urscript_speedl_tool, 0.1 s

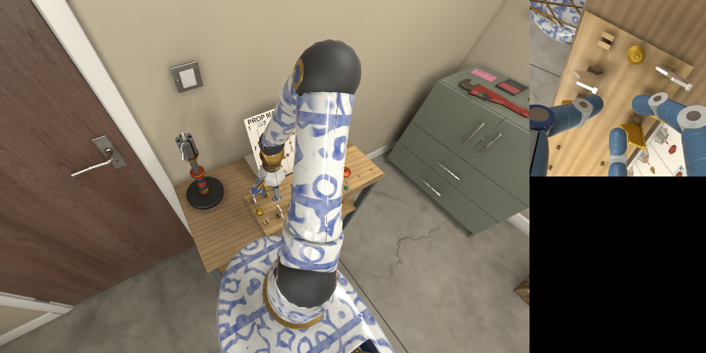R 23 728 451, 1 100 -4, -42 4 91, 32, tips 0 -24 147, 21 12 146, -21 12 146. Base. Head -29 54. Camera 867, 0 81 58, 100 0 0

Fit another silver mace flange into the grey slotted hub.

speedl(in_tool([-0.112, -0.107, 0.091, -0.02, -0.03, -0.23]), a=5)
rq_move(197)
set_thumb([0.000, 0.000, 0.000])
set_index([0.000, 0.000, 0.000])
set_middle([0.000, 0.000, 0.000])
set_base([0.000, 0.000, 0.00])
set_head([0.00, 0.00])
